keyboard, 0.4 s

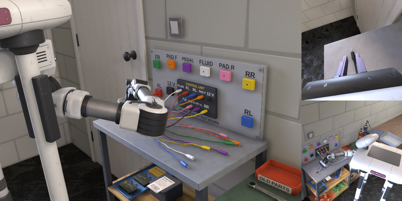R -163 531 1323, -40 70 59, 83 0 55, 24. Camera 572, -2 34 94, 100 7 0

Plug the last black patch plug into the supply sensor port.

> a4 f24 w8
